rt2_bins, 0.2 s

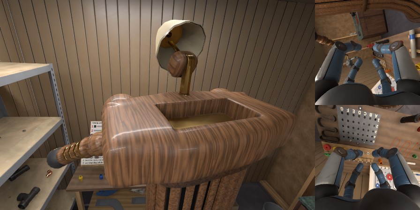R 501 -338 314, 0 0 -100, 76 64 0, 46, tips 0 -33 179, 32 0 179, 0 32 179, -32 0 179. L 495 218 288, -59 -76 -29, -33 55 -77, 55, tips 0 37 179, 38 0 179, 0 -37 179, -37 0 179. Base. Camera -453 297 1127, 86 -33 -39, -33 -94 5

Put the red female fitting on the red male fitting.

0 131 139 124 128 129 146 195 128 128 128 128 128 128 128 128 128 128 128 128 128 129 128 128 128 128 183 128 128 128 128 128 128 128 128 128 128 128 128 128 128 128
